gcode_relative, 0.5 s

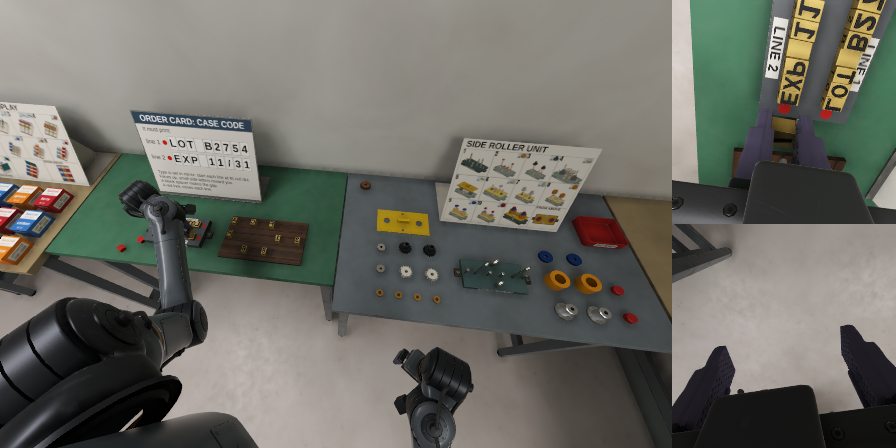R 350 -100 922, 0 0 -100, 0 -100 0, 94. L 183 694 946, 8 4 -100, 81 58 9, 21. Base. Head 42 59. Camera 211 46 1666, 39 35 -85, 67 -74 0

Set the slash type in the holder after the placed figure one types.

T2 G91 G1 X-55.9 Y86.6 Z-18.9 A0.9 B-1.5 C-0.3 S0.0
